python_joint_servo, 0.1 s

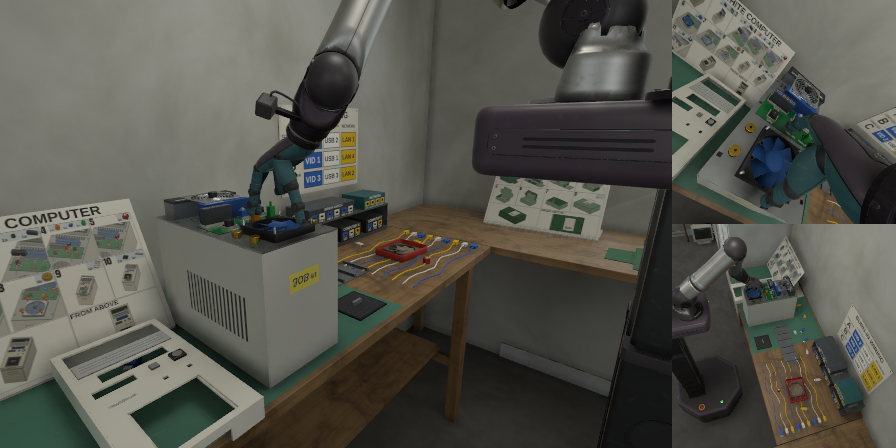R joints -1 49 38 121 61 -44 -48, 452 212 275, -1 2 -100, 100 2 -1, 96, tips 15 -12 123, 24 106 124, 6 107 125, -10 39 62, -22 39 56. Torso joints 893. Base. Camera -26 614 422, 63 -73 -26, -76 -65 0
arm.servo_j([-0.011, 0.850, 0.672, 2.115, 1.058, -0.762, -0.843])
arm.gripper.move(0.096)
arm.move_thumb(0.015, -0.012, 0.123)
arm.move_index(0.024, 0.106, 0.124)
arm.move_middle(0.006, 0.107, 0.125)
arm.move_ring(-0.010, 0.039, 0.062)
arm.move_little(-0.022, 0.039, 0.056)
torso.move(0.893)
base.move(0.000, 0.000, 0.000)

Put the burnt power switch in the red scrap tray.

arm.servo_j([0.006, 0.762, 0.702, 2.126, 1.167, -0.724, -0.925])
arm.move_index(0.024, 0.105, 0.124)
arm.move_middle(0.006, 0.106, 0.125)
arm.move_ring(-0.010, 0.040, 0.065)
arm.move_little(-0.021, 0.039, 0.057)
